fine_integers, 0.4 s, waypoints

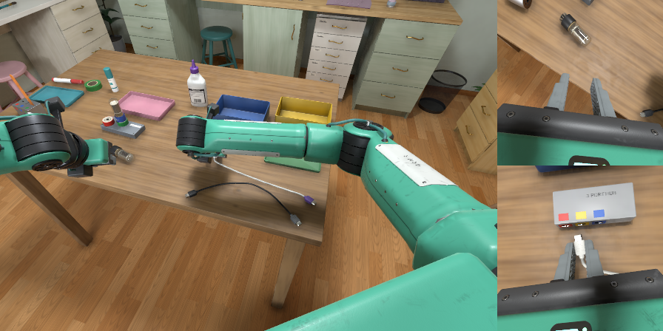R 694 -109 18, 49 -29 -82, -49 -87 1, 15. L 643 169 126, 56 -11 -82, -19 -98 1, 32. Camera 131 -25 576, 64 -22 -74, -32 -95 0
69437,-10929,1760,27649,-7149,8524,1503,64270,16889,12638,29252,-2728,9227,3202

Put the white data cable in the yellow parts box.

67988,-11189,5678,27958,-6304,8748,35,64266,16889,12641,29252,-2732,9230,3202
